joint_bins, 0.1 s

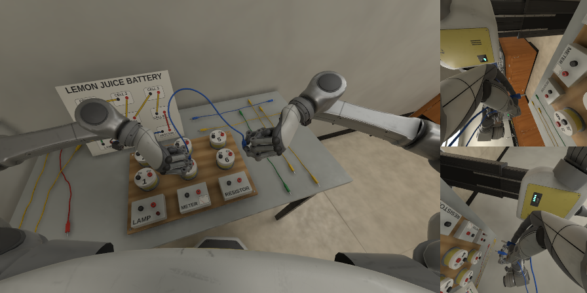R joints 50 63 -57 119 -38 63 27, 383 -53 273, 8 89 -45, -100 10 1, 0, tips 18 40 122, 19 61 123, 7 48 68, -11 46 61. L joints 34 74 -49 131 -51 47 42, 364 97 229, 38 -74 -55, 89 46 0, 0, tips 18 -40 122, 19 -62 123, 7 -48 67, -11 -46 60. Torso joints 777. Base. Camera 127 3 617, 59 2 -81, 4 -100 0

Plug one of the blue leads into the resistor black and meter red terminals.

126 119 122 120 123 134 120 0 129 130 127 129 127 127 128 128 128 128 128 128 127 129 128 129 128 128 127 0 128 128 128 128 128 128 128 128 128 128 128 128 128 128 128 128
